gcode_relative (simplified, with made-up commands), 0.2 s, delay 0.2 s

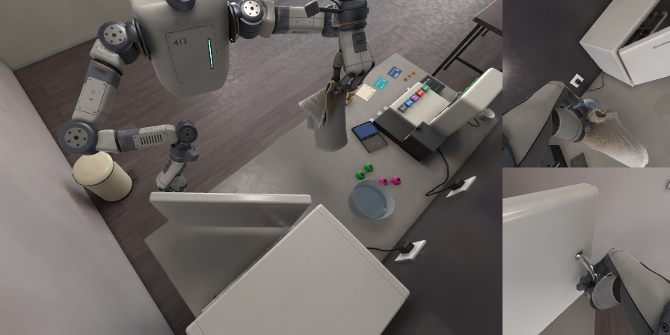R 426 -174 191, 53 9 -84, 14 -99 -2, 0, tips 10 48 118, 21 43 123, 1 55 127, -11 39 117, -28 49 109. L 374 315 462, -1 0 -100, -100 0 1, 0, tips 16 -37 124, 22 -51 126, 3 -48 124, -12 -47 122, -28 -49 110. Camera 722 -90 929, -40 20 -89, 36 93 5

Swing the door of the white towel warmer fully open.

T1 G91 G1 X0.0 Y0.0 Z0.0 A0.0 B0.0 C0.0 S36.9
T1 M100 (thumb) 6.0 -24.3 5.1
T1 M100 (index) -0.3 15.2 0.3
T1 M100 (middle) 2.7 9.8 -1.8
T1 M100 (ring) -2.0 28.4 2.8
T1 M100 (little) 0.0 13.4 -0.1
